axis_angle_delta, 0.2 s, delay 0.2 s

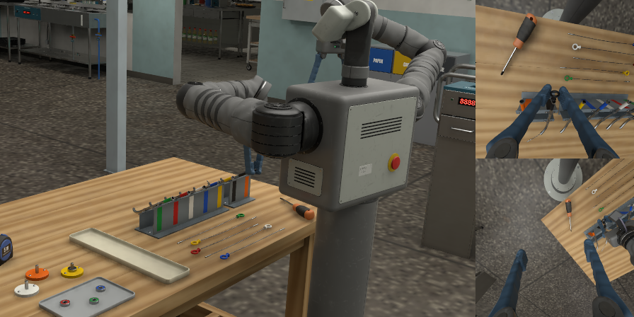R 365 -336 387, 0 0 -100, 32 95 0, 124. L 449 -106 135, -16 13 -98, -10 98 15, 16. Camera -929 1280 733, 70 -66 -28, -68 -73 6

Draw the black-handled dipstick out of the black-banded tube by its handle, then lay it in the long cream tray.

left position: -6.1 -1.1 3.6; rotation: 0.33 0.45 0.83 0.1; gripper: 1.1
